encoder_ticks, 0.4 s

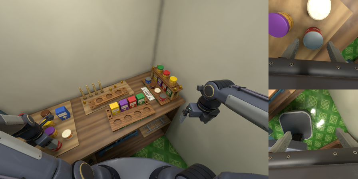R joints -22 -7 -23 120 -25 68 8, 310 -288 233, 0 0 -100, 0 -100 0, 110. L joints 35 12 -20 119 -14 35 -74, 245 475 81, 0 0 -100, -50 -87 0, 69. Torso joints 532. Base. Head 1 46. Camera 51 1 726, 69 1 -73, 1 -100 0
1801,1971,1785,3411,1768,2821,2143,110,2444,2181,1820,3398,1892,2443,1208,69,532,0,0,2048,2056,2577

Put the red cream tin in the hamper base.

1801,1971,1785,3411,1768,2821,2143,110,2471,2246,1826,3406,1911,2368,1191,69,532,0,0,2048,2056,2577
